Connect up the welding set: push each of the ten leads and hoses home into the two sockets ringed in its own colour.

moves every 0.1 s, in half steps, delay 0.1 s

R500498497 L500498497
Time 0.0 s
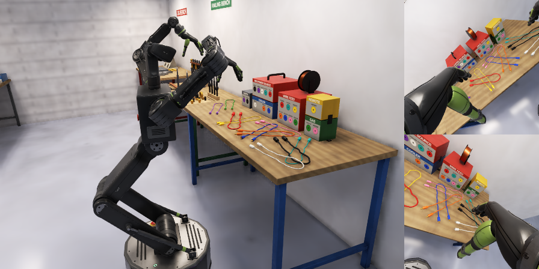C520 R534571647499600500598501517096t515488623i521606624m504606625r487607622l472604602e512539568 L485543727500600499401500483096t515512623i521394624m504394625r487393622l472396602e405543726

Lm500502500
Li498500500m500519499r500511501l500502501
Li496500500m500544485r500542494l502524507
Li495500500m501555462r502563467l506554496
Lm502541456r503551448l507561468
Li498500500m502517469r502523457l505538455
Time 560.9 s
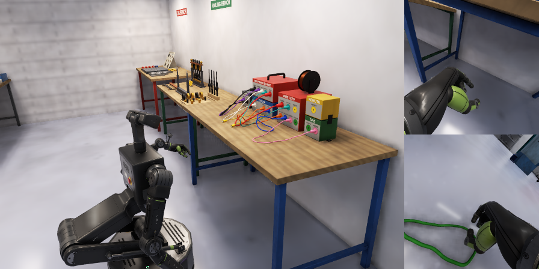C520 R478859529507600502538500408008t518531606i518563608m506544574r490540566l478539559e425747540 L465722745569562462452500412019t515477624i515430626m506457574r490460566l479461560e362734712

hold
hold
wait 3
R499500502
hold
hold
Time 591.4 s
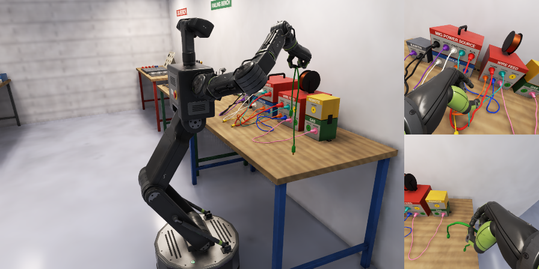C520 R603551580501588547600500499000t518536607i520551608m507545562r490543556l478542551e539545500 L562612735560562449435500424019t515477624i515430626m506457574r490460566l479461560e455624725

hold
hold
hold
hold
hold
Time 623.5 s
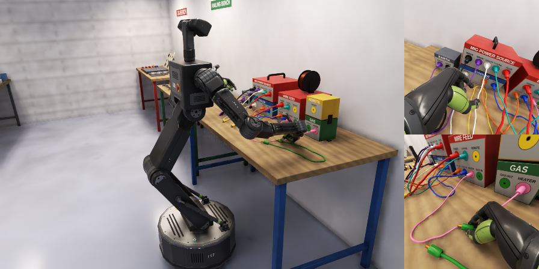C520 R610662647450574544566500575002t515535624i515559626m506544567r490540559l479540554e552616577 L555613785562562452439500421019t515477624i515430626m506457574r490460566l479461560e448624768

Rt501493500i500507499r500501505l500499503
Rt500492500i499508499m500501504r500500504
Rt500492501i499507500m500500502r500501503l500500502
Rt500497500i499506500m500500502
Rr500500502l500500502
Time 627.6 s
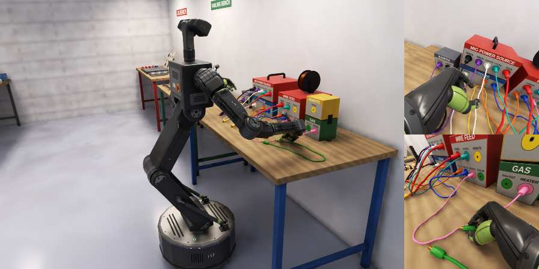C520 R609661648449574544566500575005t513532624i516560625m507544569r490541561l479540556e552617576 L555613785562562452439500421019t515477624i515430626m506457574r490460566l479461560e448624768

Rt500497500i499504500m500500502r500500502
Rt499500500i500499500
Rm499500502r500500502
R500498497m499500502r500500502
R501498496t500504500i500495500m500500502
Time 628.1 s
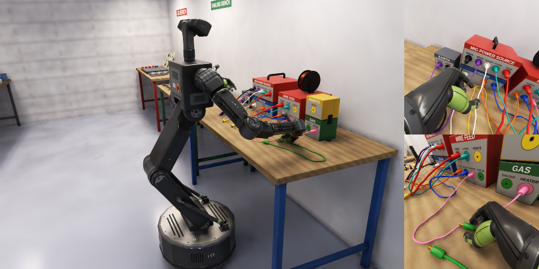C520 R609661648450574544566500575016t515526624i515569625m506543573r490540565l479539560e552617576 L555613785562562452439500421019t515477624i515430626m506457574r490460566l479461560e448624768

hold
Ri500495500
Rt499503500i500495500
Rt499503500i500495500
Ri501494500
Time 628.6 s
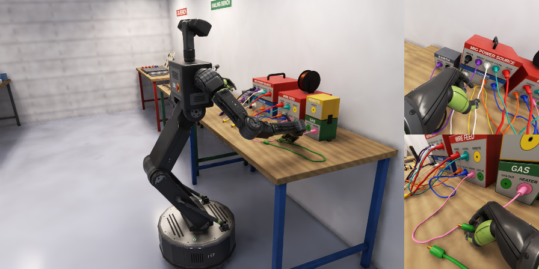C520 R609661647450574544566500575008t515530624i515562626m507543574r490540566l479539560e552616576 L555613785562562452439500421019t515477624i515430626m506457574r490460566l479461560e448624768

Rt500503501i501494500
Rt500499500i500498499
Rt501513496i502485495m500500499r500500499l500500499
Rt503528489i505472487m500500497r500500497l501500497
Rt505537483i508465481
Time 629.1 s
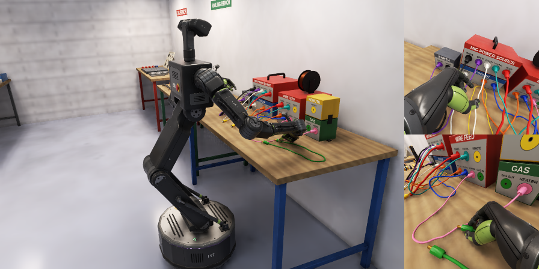C520 R609661647450574544566500575003t515532624i516556625m507544574r490540565l478539559e552616576 L555613785562562452439500421019t515477624i515430626m506457574r490460566l479461560e448624768

Rm500500497r500500497l501501497
Ri507468481m500500497r500500497l501500497
Rt504533485i506471484m500500497l500500498
Rt502528486i507470482m500500497r500500497l500500498
hold
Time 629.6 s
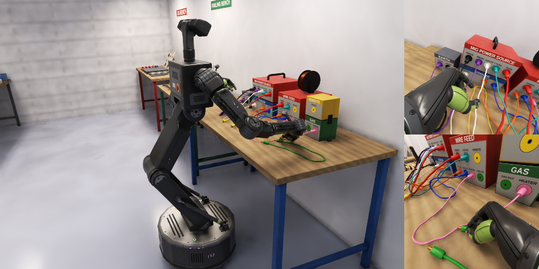C520 R609660648450574544566500575000t517538623i517553625m507544569r490540560l479539555e552616576 L555613786562562452439500421019t515477624i515430626m506457574r490460566l479461560e448624768

Rt502529485i507468480m500500497r500501497l500501498
R498498499500500500500
Rt502529486m500500497l500501498
Rt503530485i507470482r500501499
hold
R497506498t503528486i505476485m500501499r499501499l500501499
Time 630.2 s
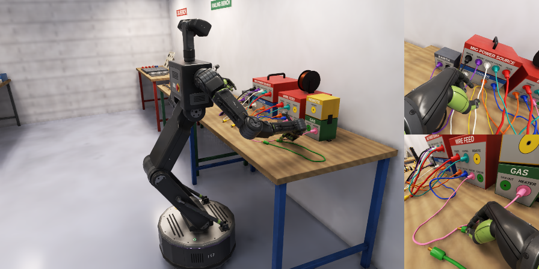C520 R610659648450574545566499575000t516539623i517548623m507544564r490541557l478541552e552616576 L555613785562562452439500421019t515477624i515430626m506457574r490460566l479461560e448624768

Rt502522490i504481489r499501499
Rt501518492i503485492m500501500l500501500
Rt501512494i502491495m500500502r500500501l500499501
Rt499497499i499507501m500499505r500499504l501499503
Rt498484501i497521502m500498508r500498508l501498507
Rt498482502i497523503m500499508r500499505l501499504
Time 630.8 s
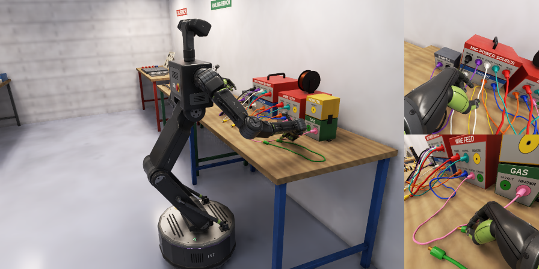C520 R609660647450574544566500575000t517538622i518552623m507544567r490541559l478540553e552616576 L555613785562562452439500421019t515477624i515430626m506457574r490460566l479461560e448624768

Rt498484502m500499504
Rt499494501i499506501m499500502r500500502l500500502
Rt500499500i500501500m499501502
Rt500501500r500500502
Rt500501500i500499499r500500502l500500501
Rt500501500
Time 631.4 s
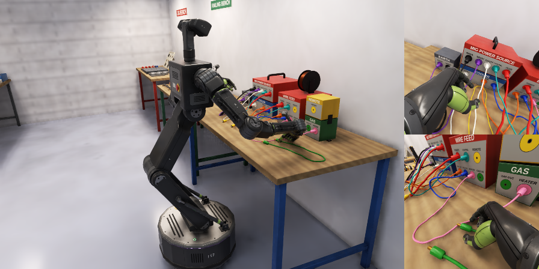C520 R609660648450574544566500575021t515522624i515572626m506544574r490540565l478539559e552616576 L555613785562562452439500421019t515477624i515430626m506457574r490460566l479461560e448624768

hold
Rt500501500i499499500l501500501
hold
R498490499i500499500
R497478498
R497450498
R494424495
R469428477497502498500
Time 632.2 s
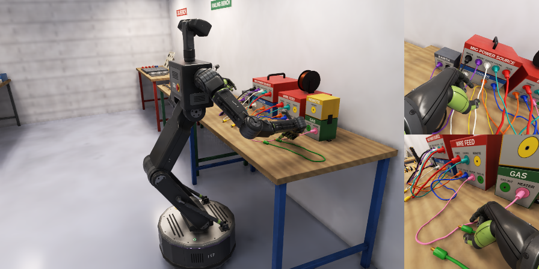C520 R609655647450574544566500575020t515523624i515571625m506544575r490540566l479539560e552615574 L555613785562562452439500421019t515477624i515430626m506457574r490460566l479461560e448624768

R439452455493506492500
R422484450492506491500
R426510458493506492500
R448536479
R474554498e482510497
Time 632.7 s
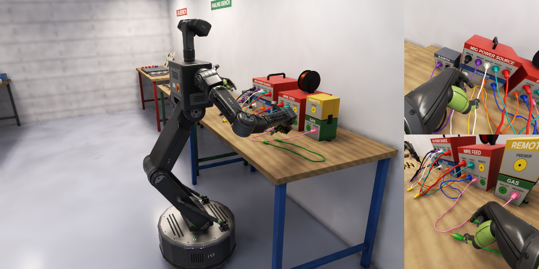C520 R595646638456580542569500572020t515523624i515571625m506544575r490540566l479539560e540605556 L554612785562562452439500421019t515477624i515430626m506457574r490460566l479461560e448624768

R490548507
R495532506
R498514503
R497504500
hold
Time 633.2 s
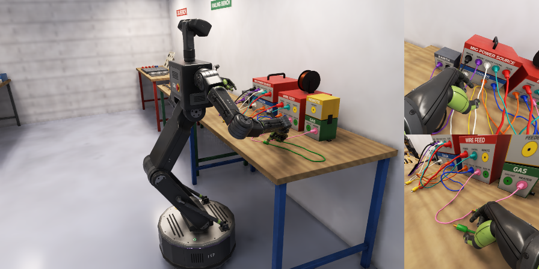C520 R591657639456580542569500572020t515523624i515571625m506544575r490540566l479539560e537608556 L555613785562562452439500421019t515477624i515430626m506457574r490460566l479461560e448624768

R498498499
hold
hold
hold
R501498498
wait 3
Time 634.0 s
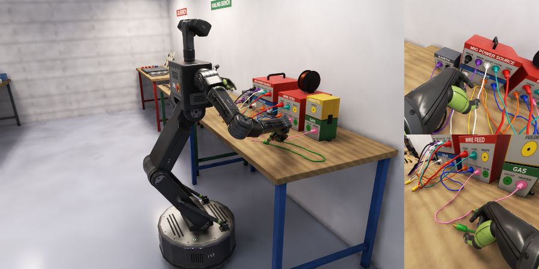C520 R591657638456580542569500572020t515523624i515571625m506544575r490540566l479539560e537608556 L555612785562562452439500421019t515477624i515430626m506457574r490460566l479461560e448624768

Re491518508
Re480540520
Re475552531
Re473554537
Re475556544
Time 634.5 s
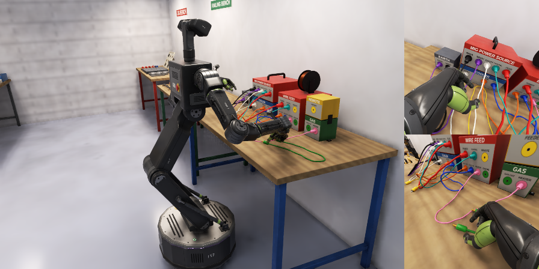C520 R591657638456580542569500572020t515523624i515571625m506544575r490540566l479539560e533615560 L555612785562562452439500421019t515477624i515430626m506457574r490460566l479461560e448624768

Re477556548
Re481552553
R497498500e482548559
Re485544561
hold
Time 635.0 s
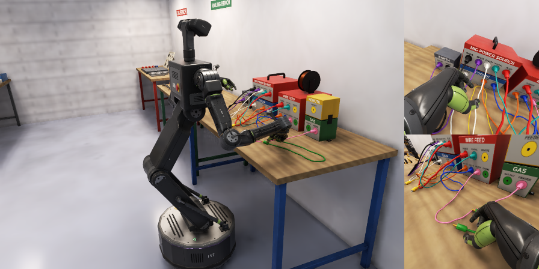C520 R591657638457580542569500572020t515523624i515571625m506544575r490540566l479539560e527629573 L555612785562562452439500421019t515477624i515430626m506457574r490460566l479461560e448624768

Re499510514
hold
hold
hold
R496500502t500503500i500497500
R494500505500502500500t502515497i502485497m500500497r500500498l500500498
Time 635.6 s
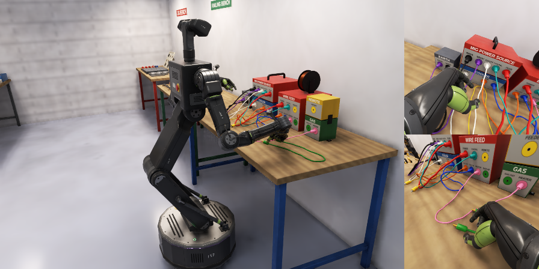C520 R591657638457580542569500572020t515523624i515571625m506544575r490540566l479539560e526633579 L555613785562562452439500421019t515477624i515430626m506457574r490460566l479461560e448624768

R492500507t500505499i500495499m500500499r500500499l500500499
R492500507500502500500t502516496i502484495m500500498r500500498l500500498
R491502508500504500500t500501500i500499500m500500501r500500501l500500501
R491502508t501511497i501489497m500500498r500500498l500500499
R490502507t499490503i498511503m500500502r500500501l500500501
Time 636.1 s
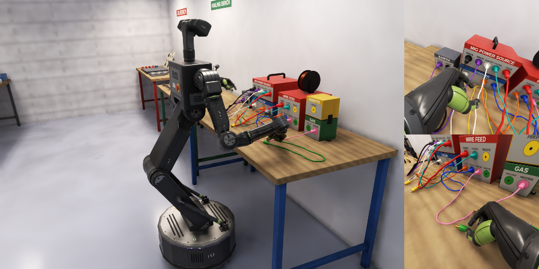C520 R590657640458580542571500571000t516537621i517556622m506544573r490540565l479539558e524633579 L555613785562562452439500421019t515477624i515430626m506457574r490460566l479461560e448624768

R491502506500502500500r500500501
R494504505m500500502
R496508505
R496510502
R497510500
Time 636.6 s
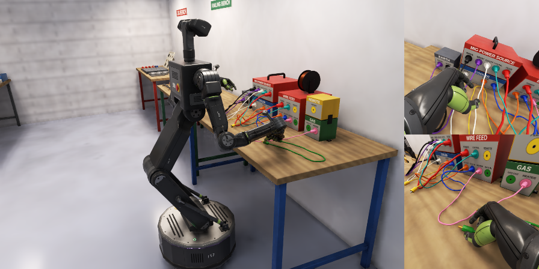C520 R588659642458580543572500570012t515528624i515566625m506544574r490540566l478539559e522634580 L555613785562562452439500421019t515477624i515430626m506457574r490460566l479461560e448624768

R498510499
R498510499
R498510499
R498510499
R500510500
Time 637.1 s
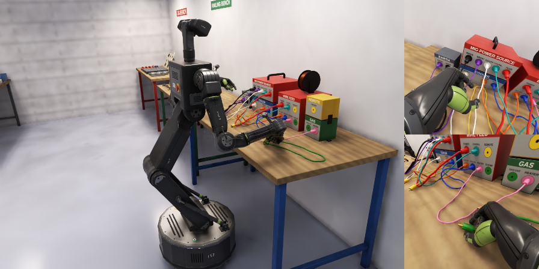C520 R588662642458580543572500570013t515527624i515566625m506544574r490540566l478539559e521635580 L555613785562562452439500421019t515477624i515430626m506457574r490460566l479461560e448624768

R500508500
R498498499t498500500
hold
Ri499501501
hold
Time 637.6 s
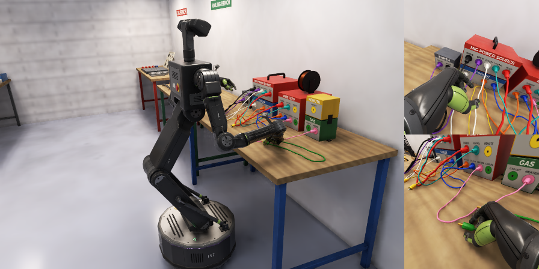C520 R587662642458580543572500570013t515527624i515566625m506544574r490540566l478539559e521635580 L555613785562562452439500421019t515477624i515430626m506457574r490460566l479461560e448624768

hold
hold
R500500500t500505500i501494500
hold
Rt500505500i500493500
Rt499505500i500493500
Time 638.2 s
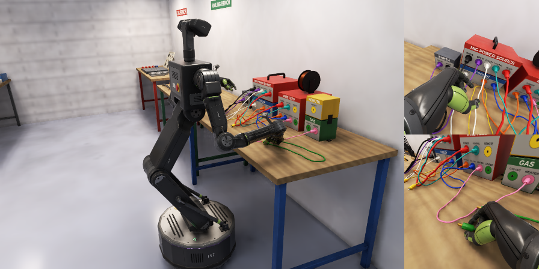C520 R588662643458580543572500570007t515531625i516562626m506544574r490540566l478539559e521635580 L555613785562562452439500421019t515477624i515430626m506457574r490460566l479461560e448624768

Rt499505500i500497500
Rt501513496i502486495m500500499r500500499
Rt503526489i505474487m500500497r500500497l500500497
Rt504536482i507465480l501500497
Rt503529487i506473486m500500497r500500497
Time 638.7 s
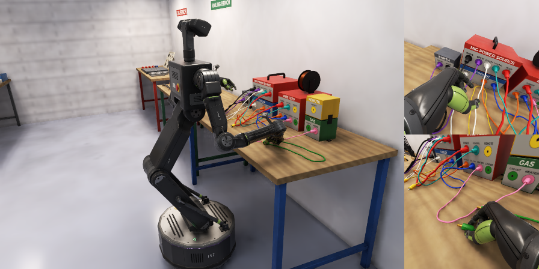C520 R588662643458580543572500570004t516532624i516558625m506544572r490540564l478539558e521635580 L555613785562562452439500421019t515477624i515430626m506457574r490460566l479461560e448624768

Rt501520492i503481492m500500497r500500497l501501498
Rt501516494i503485494m500500497l501501498
Rm500500497r500500497l500500498
Rm500500497l500500498
R498490499t501516495i502484494m500500497r500501497l500500498
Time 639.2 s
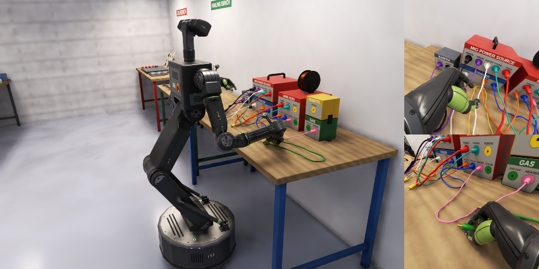C520 R588662643458580543572500570004t516533624i517559626m506544568r490540560l479540554e521635580 L555613785562562452439500421019t515477624i515430626m506457574r490460566l479461560e448624768

R498476499
R505452496500504500500m500500497r500501498l500501498
R517422490499508502500
R536410485499518502500
R559418481499532502500t502516495m500501498r500501499l500501499
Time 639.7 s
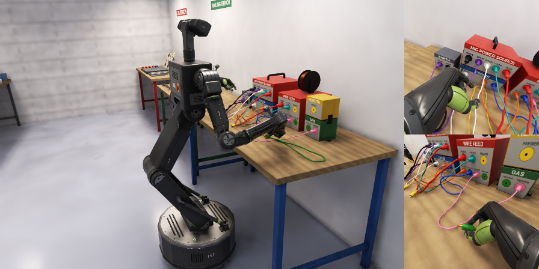C520 R590650641460580544575501566004t515532624i516558625m506544564r490541557l478541551e524633578 L555613785562562452439500421019t515477624i515430626m506457574r490460566l479461560e448624768

R566438494496546502500
R561462522495558504500e517510530
R550482547496564505500t502520493i503480492r499501499e508524553
R539494561496566505500t503524491i504477490e504530568
R531500565496566505500t504527489i505474488e501532583
